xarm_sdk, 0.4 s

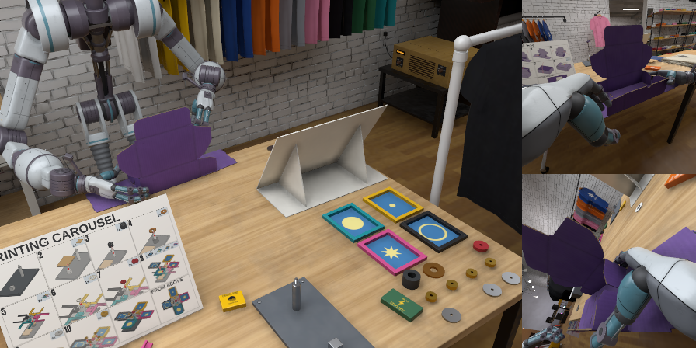R 626 -104 44, -6 100 0, 98 5 -20, 119, tips 21 -31 142, 30 146 143, 6 147 144. L 476 190 80, 13 -52 -85, -96 15 -24, 58, tips 22 -19 153, 30 -97 154, 6 -97 154. Base. Camera 2092 -444 907, -74 43 -52, 52 85 -4
right.set_servo_cartesian([626.3, -104.0, 44.1, -91.3, -78.4, 4.4])
right.set_gripper_position(850)
right.move_thumb(21.2, -30.7, 142.0)
right.move_index(29.8, 146.4, 143.1)
right.move_middle(5.7, 147.0, 143.8)
left.set_servo_cartesian([476.5, 189.7, 80.1, -164.1, -28.3, -106.6])
left.set_gripper_position(414)
left.move_thumb(21.6, -18.8, 152.9)
left.move_index(29.7, -96.8, 154.4)
left.move_middle(5.9, -97.3, 154.3)
base.move(0.0, 0.0, 0.0)

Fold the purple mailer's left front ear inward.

right.set_servo_cartesian([626.2, -104.0, 37.2, -73.5, -78.1, -12.6])
right.move_thumb(21.2, -30.0, 142.3)
right.move_index(30.5, 145.7, 143.5)
right.move_middle(1.8, 142.2, 144.7)
left.set_servo_cartesian([466.5, 167.6, 64.0, -167.7, -44.3, -98.1])
left.set_gripper_position(415)
left.move_thumb(21.5, -18.4, 152.9)
left.move_index(30.3, -96.0, 154.4)
left.move_middle(5.9, -97.2, 154.3)
base.move(-0.1, -0.1, 0.0)
